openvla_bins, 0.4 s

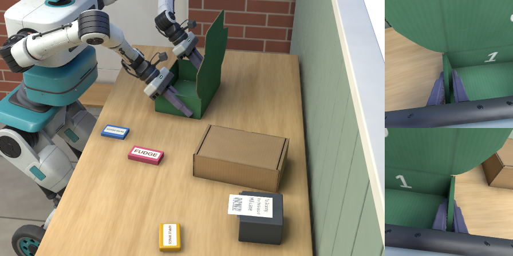R -10 -57 1961, 72 67 17, -31 54 -78, 10. L 64 -199 2143, 63 73 26, -29 53 -80, 17. Base. Camera 1869, 1 -82 -57

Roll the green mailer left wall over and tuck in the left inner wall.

128 128 128 128 128 128 16 131 125 126 118 148 99 15 128 128 128
